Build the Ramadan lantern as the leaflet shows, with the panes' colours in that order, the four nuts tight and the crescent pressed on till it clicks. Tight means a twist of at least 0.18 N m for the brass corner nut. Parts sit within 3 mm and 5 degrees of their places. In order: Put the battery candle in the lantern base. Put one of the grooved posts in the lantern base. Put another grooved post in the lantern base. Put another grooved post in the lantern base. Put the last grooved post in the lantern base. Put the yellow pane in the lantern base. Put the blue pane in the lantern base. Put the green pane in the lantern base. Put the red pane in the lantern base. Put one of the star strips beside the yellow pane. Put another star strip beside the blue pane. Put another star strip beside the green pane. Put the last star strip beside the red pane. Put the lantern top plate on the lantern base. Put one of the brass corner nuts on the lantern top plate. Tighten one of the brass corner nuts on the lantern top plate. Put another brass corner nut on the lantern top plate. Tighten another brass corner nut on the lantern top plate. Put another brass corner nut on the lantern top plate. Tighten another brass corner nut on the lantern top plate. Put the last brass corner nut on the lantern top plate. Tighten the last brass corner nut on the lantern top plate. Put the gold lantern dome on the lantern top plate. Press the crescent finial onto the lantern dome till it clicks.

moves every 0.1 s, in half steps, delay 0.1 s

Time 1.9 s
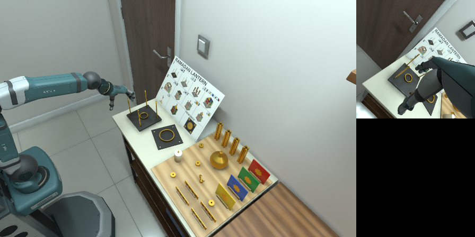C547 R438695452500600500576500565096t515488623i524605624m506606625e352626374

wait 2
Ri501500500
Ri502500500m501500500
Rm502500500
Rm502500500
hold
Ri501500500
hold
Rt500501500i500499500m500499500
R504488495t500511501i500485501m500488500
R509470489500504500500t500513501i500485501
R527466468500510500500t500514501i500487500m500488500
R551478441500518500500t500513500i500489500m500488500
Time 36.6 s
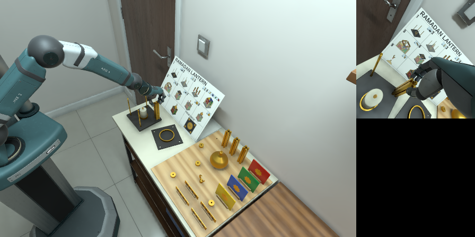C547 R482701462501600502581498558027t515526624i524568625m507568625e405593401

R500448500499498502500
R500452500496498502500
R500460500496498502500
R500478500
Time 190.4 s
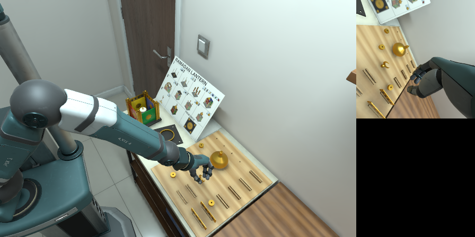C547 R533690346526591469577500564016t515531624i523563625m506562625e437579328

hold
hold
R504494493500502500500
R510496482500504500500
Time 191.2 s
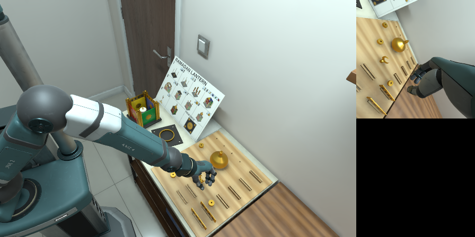C547 R536695340524592468580500561016t515531624i523562625m506562625e441583326

R528592450500510500500
R524586457498508499500
R515572471
R506552487
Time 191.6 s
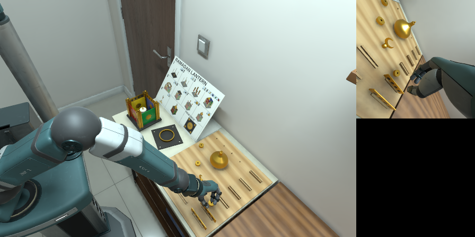C547 R542714330522592466584500555016t515531624i523562625m506562625e453595323

R501528496501502498500
hold
hold
hold
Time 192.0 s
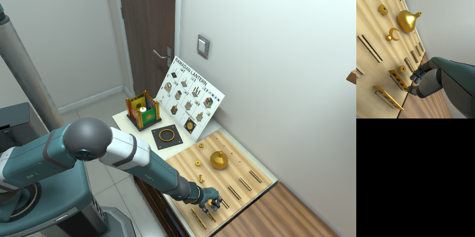C547 R543721328522592466584500554016t515531624i523562625m506562625e457601323

R499512502
R499524502
R500532500
R500530500
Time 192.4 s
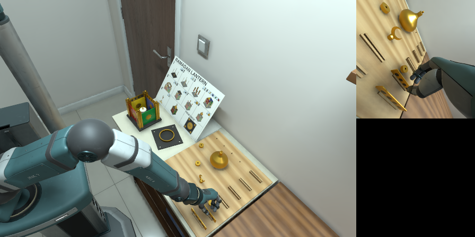C547 R543724328522592466584500554016t515531624i523562625m506562625e458602323

R500524500
R499520502
R500512500
hold
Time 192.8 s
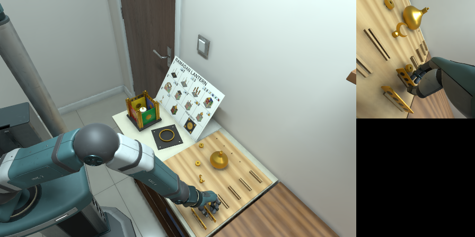C547 R543729328522592466584500554016t515531624i523562625m506562625e460606323

hold
hold
Rt500505500i500496500m500496500
hold
Rt500505500i500496500m500496500
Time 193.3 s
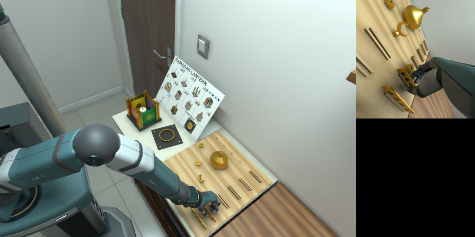C547 R543729328522592466584500554012t515533625i524561625m506560625e460607323

Rt500505500i500495500m500496500
Rt500505500m500496500
Rt500505500i500495500m500496500
Rt500505500i500495500m500496500
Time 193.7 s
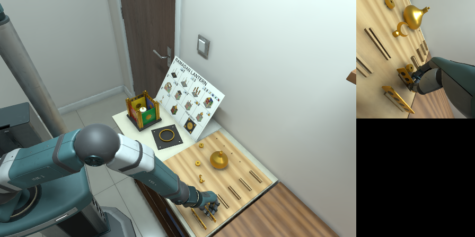C547 R543729328522592466584500554002t515539625i524555625m506556625e460607323

Rt500503499i500499500m500499500
Rt501507498i499498499m500498499
Rt501511496i499497498m500497498
R498492499t501512495i499496497m499495497
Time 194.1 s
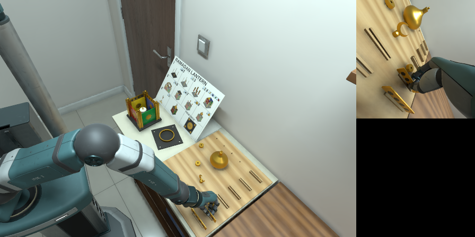C547 R543729328522592466584500554000t515540625i524554626m507555626e460606323

R500476500t501512496i499494498m499494497
R499456504499498502500
R497442513497494503500
R493438536493486505500
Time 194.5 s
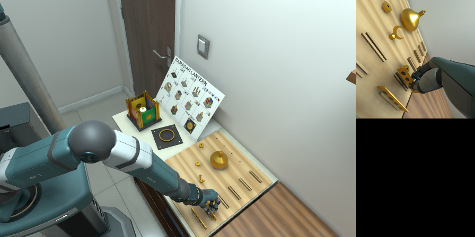C547 R543723329522591466584500555000t515541625i524554626m506555625e458603323

R488440566491476508500
R482442591485468511500
R482444601484464513500
R480444602484464513500
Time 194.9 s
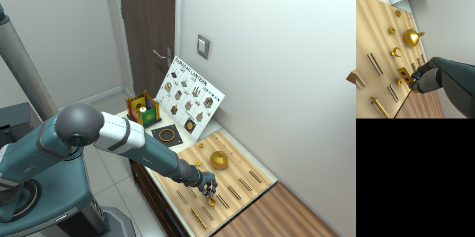C547 R540711343523590463572510568000t515541625i524554626m506555625e452595328

R482444603484464513500
R480444602485464511500
R481444605485462511500
R479444604485462511500
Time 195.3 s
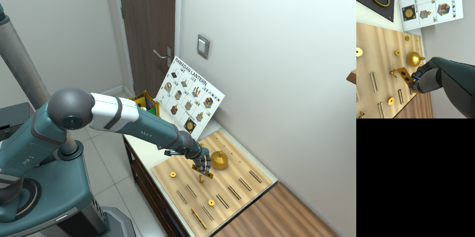C547 R537700363526587459551523583000t515541625i524554626m506555625e447590336

R480444602485462511500
R482446601487464509500
R480450596487466509500
R483468581489470506500
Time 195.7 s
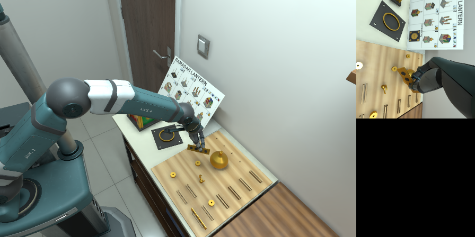C547 R533689383531585457526536590000t515541625i524554626m506555625e443590344

R490500552493480505500
R495520524496490502500
R498514509
R497504503500500500500
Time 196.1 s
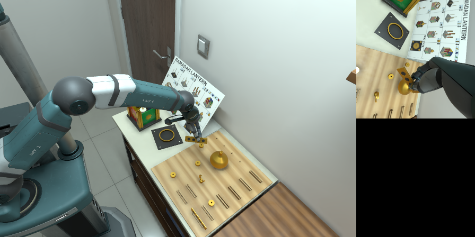C547 R532688392534583457514541590000t515541625i524554626m506555625e443593350

hold
hold
B501500503
B505500510
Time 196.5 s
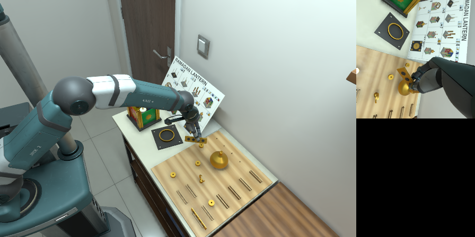C547 R531688393534584457514541590000t515541625i524554626m506555625e443593350

B511500522
R500500500 B518501534
R500500500 B524501546
R499500502 B528501555
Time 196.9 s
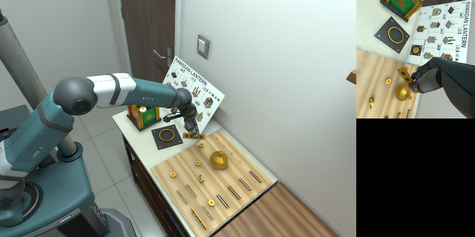C547 R529688399537584460507541591000t515541625i524554626m506555625e444593350

B533502564
B536502572
R499498502 B539503577
B541503581
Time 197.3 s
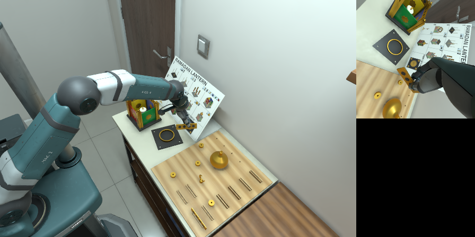C547 R520688414544584467490541591000t515541625i524554626m506555625e446593350

B543503583
B543503583
B543503583
B541503580
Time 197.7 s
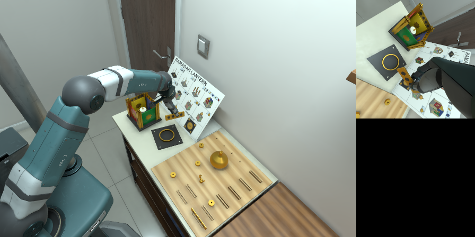C547 R506688430550584479469541586000t515541625i524554626m506555625e448593351

B538503574
B534503567
R498500499 B530502558
B525502548
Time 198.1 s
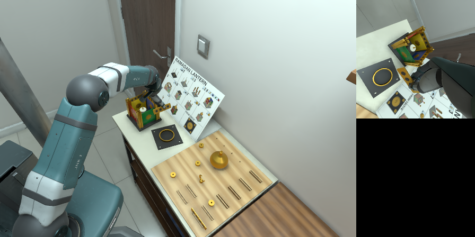C547 R490688442554584489452541578000t515541625i524554626m506555625e450593352

R501500498500500500500 B520501538
B515501527
B509501515
R501500498
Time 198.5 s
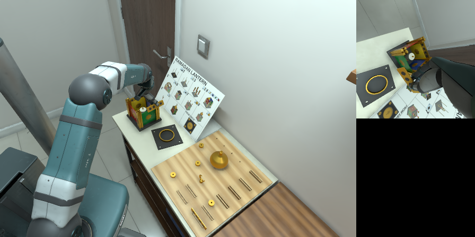C547 R482688446555584495445541572000t515541625i524554626m506555625e452593353

hold
hold
Ri498493497m500495498
hold
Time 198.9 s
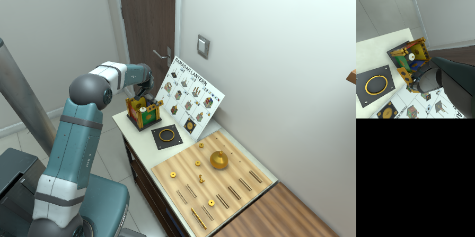C547 R482688446555584495444541572000t515541625i524554626m506555625e452593353

hold
R496486502
R491474508
R472480523500500503500
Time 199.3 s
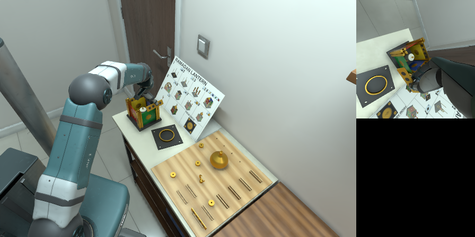C547 R482687446555584495444541572000t515541625i523554625m506555625e452593353

R456498539502502504500
R448516545500502506500
R453526542502502504500
R469530526
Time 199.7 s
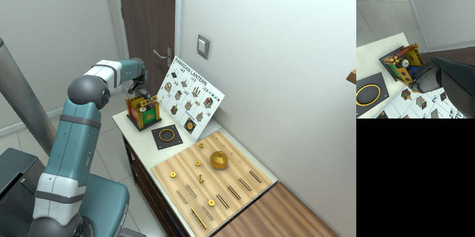C547 R473687454552585495444539573000t515541625i523554625m506555625e449596356

R484528513502500501500
R496518502
hold
hold
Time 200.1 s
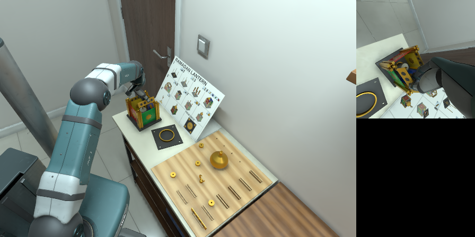C547 R470692456551586495444538573000t515541625i523554625m506555625e448601360

R500500500
R499502502
R498508499508502499500
R498512496514502499500
R500514494517502499500
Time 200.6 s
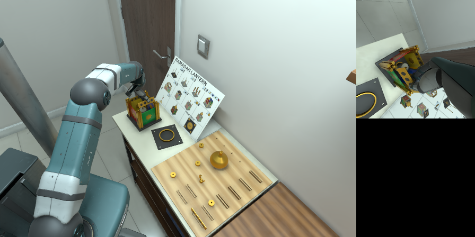C547 R470693457552586497444537574000t515541625i523554625m506555625e448601359

R501514496515502497500
R500514497510500498500
R498510499
R497506497
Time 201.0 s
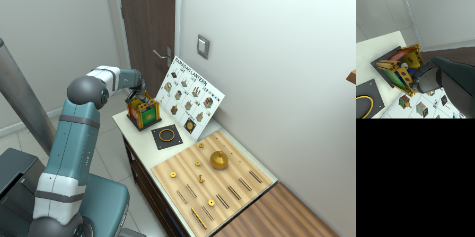C547 R471696456553585504445530578000t515541625i523554625m506555625e448598357

R495504496
R497502497496500502500
R497504500493500502500
R500508503490500502500
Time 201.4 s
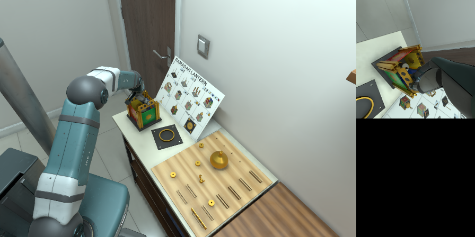C547 R470697456553585504445530578000t515541625i523554625m506555625e448598358

R502510504487500502500
Rt502511496i499495498
hold
hold
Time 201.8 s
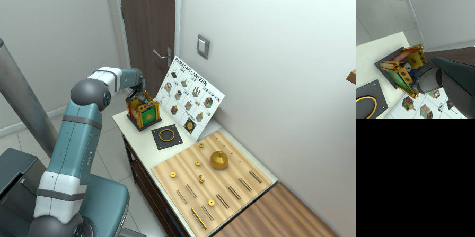C547 R470698456551586498445535575000t515541625i523554625m506554625e448602360

hold
R504504495
R507508492
R507516492
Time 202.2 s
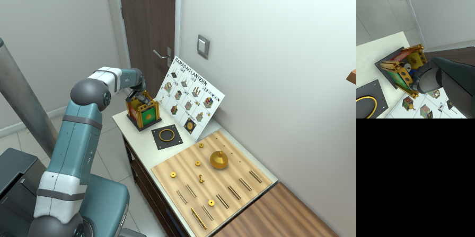C547 R470698456552586498445535576000t515541625i523554625m506554625e448602360

R504524495
R503528497
R501522498
hold
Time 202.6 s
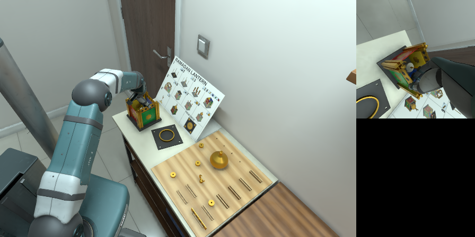C547 R471702455552586498445535576000t515540625i523554625m506553625e449603360

R500502500500500500500
hold
hold
Rt501510497i499496499m500498499
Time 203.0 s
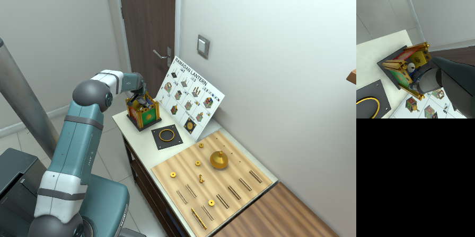C547 R471703455552586498445535576000t515540625i523554625m506553625e449604361

R501498498t500503499i500498500m500499500
Rt500499500i500501500m500501500
R503492500t500497500i500503500m500503500
R502476501t500496500i500505500m500506500
R503458497500502500500t500492499i500509499m500508500
R514452478502508501500t500494499i500505499
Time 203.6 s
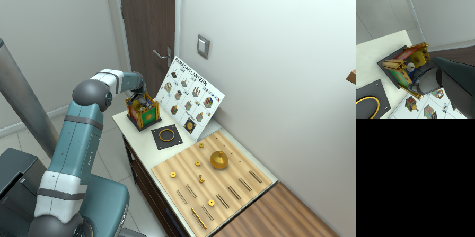C547 R471701455552586498445535576005t515536625i524557626m506556625e449603360

R531460455505514504500t500497499i500503500
R549482431507524504500m500501501
R562504413510530506500
R568516406510534506500
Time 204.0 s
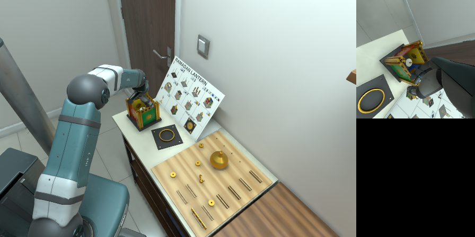C547 R477694447550587496452532582016t515531624i524563625m506562625e450593353

R568520403510534506500
R568520403510534506500
R567518404510536506500
R568518406512536508500
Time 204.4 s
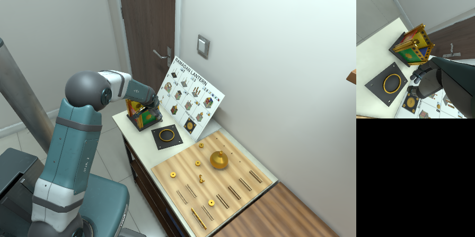C547 R490698427544589492472522593016t515531624i524563625m506562626e456584344

R570518404512536505500
R571518403512538505500
R571518403513538506500
R571518403515540505500
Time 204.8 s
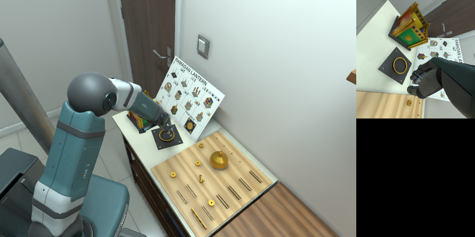C547 R503702408537592489496513599016t515531624i524563625m506562626e461580336

R571520403513540503500
R568522406513538503500
R563524412511534502500
R545532439507524501500
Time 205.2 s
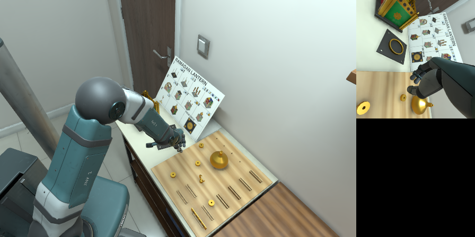C547 R516706389531595489524503597016t515531624i524563625m506562626e468579330

R526536467504512501500
R512528486500504500500
hold
R500500497500500500500
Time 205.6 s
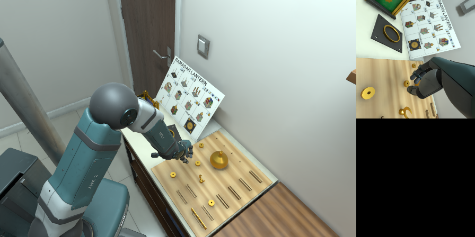C547 R522712381529595489535500594016t515531624i524563625m506562626e474582330

hold
R500500500
hold
hold
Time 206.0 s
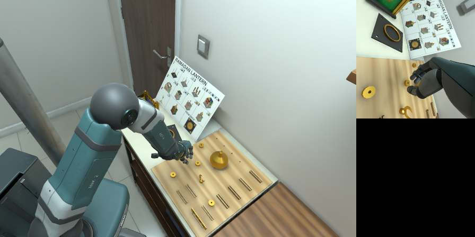C547 R522712381529595489535500594016t515531624i524563625m506562626e474582330

R501500498
hold
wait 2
B499500496
B496500487
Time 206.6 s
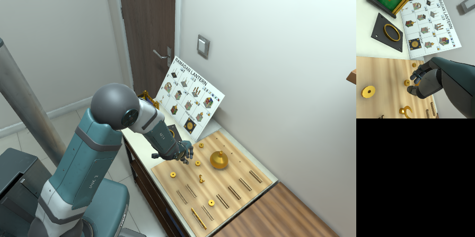C547 R522712381529595489535500594016t515531624i524563625m506562626e474582330

B492500475
R501498498 B488500463
B484501453
R501500498 B480501443
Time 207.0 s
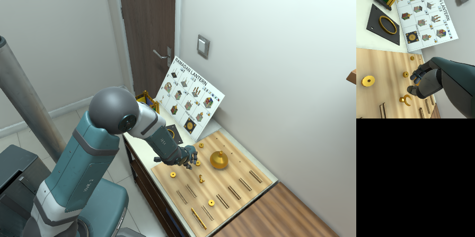C547 R526712372528595487544500590016t515531624i524563625m506562626e474582327

R500500497 B477501436
R500500497500500500500 B476501431
B475501427
B475501426
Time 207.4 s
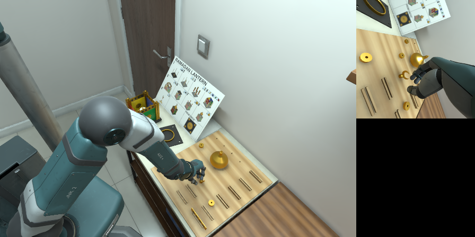C547 R532712353524595481561500579016t515531624i524563625m506562626e471582319

B476501428
B478501432
B480501437
B483501447
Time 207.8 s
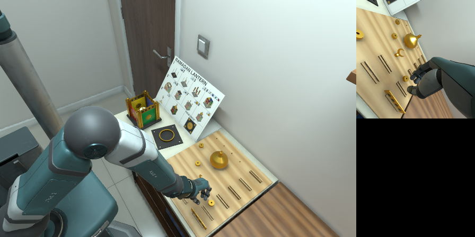C547 R533712333520595476576500565016t515531624i524563625m506562626e467582312

R500500500 B487501458
B491500470
R502500501 B495500482
hold
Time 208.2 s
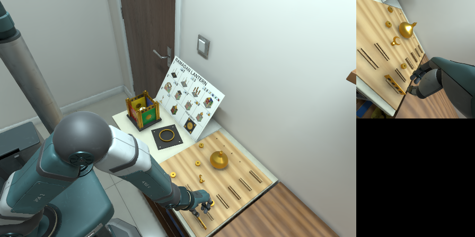C547 R532712322517595474583500556016t515531624i524563625m506562626e463582309

R499500502
hold
R500498500
hold
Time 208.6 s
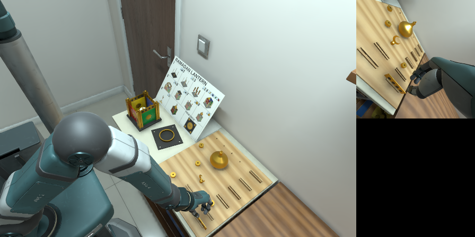C547 R532713322517595474583500556016t515531624i524563625m506562626e463582309

hold
hold
hold
hold
R500514500
